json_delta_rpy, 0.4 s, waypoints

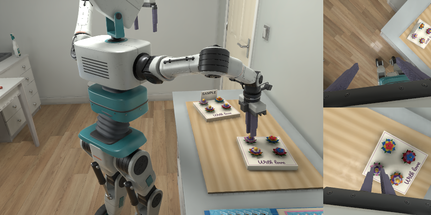R 273 -579 924, 10 -7 -99, -58 -81 0, 21. L 419 135 1280, 0 0 -100, 0 -100 0, 128. Base. Camera -710 -874 1560, 69 56 -46, 61 -79 -3

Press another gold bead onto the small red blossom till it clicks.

{"right": {"position": {"x": -1.0, "y": -11.1, "z": 45.9}, "rotation": {"roll": -0.1, "pitch": -0.1, "yaw": -5.0}}, "left": {"position": {"x": -0.1, "y": 0.1, "z": 0.0}}}
